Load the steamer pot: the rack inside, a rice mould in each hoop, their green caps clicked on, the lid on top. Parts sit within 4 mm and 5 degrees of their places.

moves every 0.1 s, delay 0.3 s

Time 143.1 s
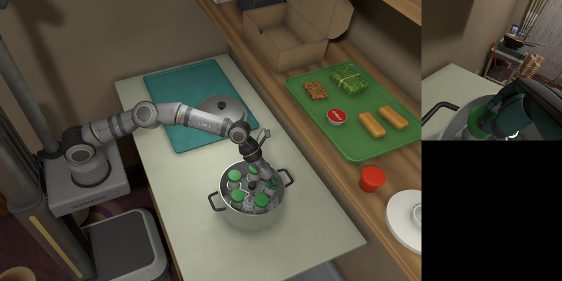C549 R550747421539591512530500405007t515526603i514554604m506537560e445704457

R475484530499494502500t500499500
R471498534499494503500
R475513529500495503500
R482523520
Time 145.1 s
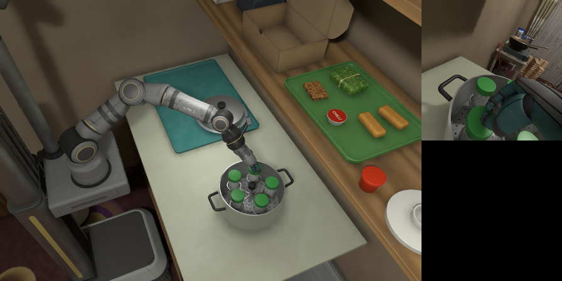C549 R537747436536592513538498408000t514533601i515551603m505537557e433694473

R493469525501498500500t500481501i499517500m500499503
R488471539501496500500i500510500m500500501
R484479551500494500500i500504500m500500501
R483487558500493500500
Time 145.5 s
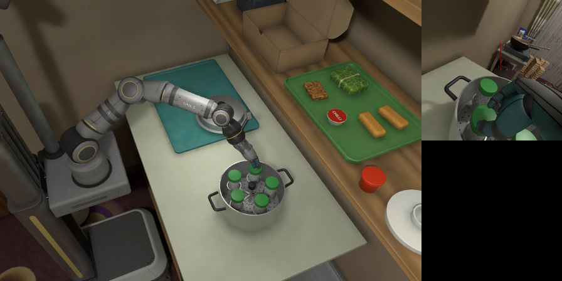C549 R537744439534593514539499408015t513521604i513560605m505537561e432692474

R482494560500493501500
R482498561500492501500
R482501561500491500500e476500521
R482504561500490500500e477502520
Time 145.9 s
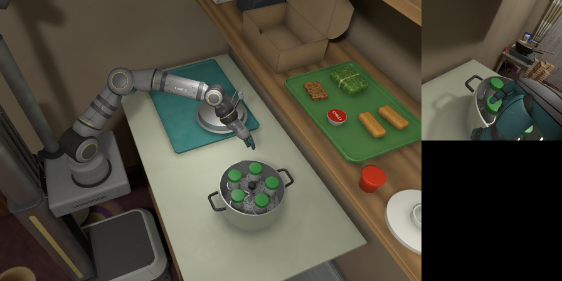C549 R531735455534593517545500411032t513509604i513570605m505537562e424688480

R482506561500490500500
R482507561501490501500
R482508560501490500500
R482510560501491500500
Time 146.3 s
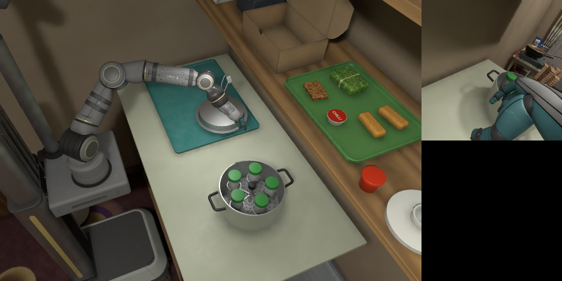C549 R523736481531593520556500417033t513508604i513570605m505537562e415687487

R482512559500491500500
R483515559500492500500
R483519558500492500500
R484523556500493500500
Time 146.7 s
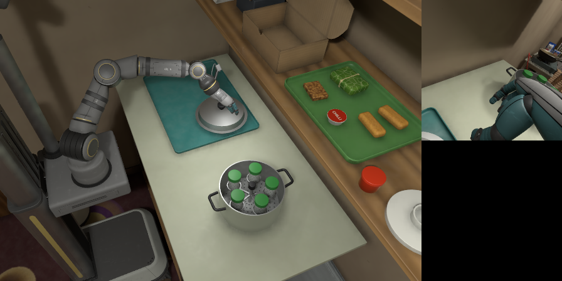C549 R516739503529593524565500424033t513508604i513570605m505537562e408689492

R485529549500494501500
R488534539
R492533525501498500500
R496529513501499500500
